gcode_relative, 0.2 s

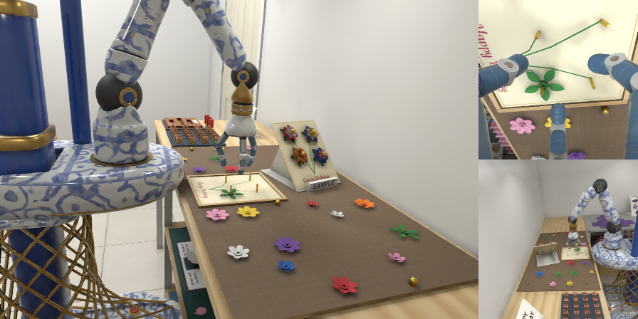R 377 -37 84, -1 0 -100, 82 -57 0, 67, tips 0 -42 146, 36 21 146, -36 21 146. Base. Camera 108 -894 402, 29 90 -32, 96 -28 7

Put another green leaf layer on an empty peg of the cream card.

G91 G1 X18.0 Y39.6 Z0.6 A-0.2 B0.0 C-1.0 S67.7
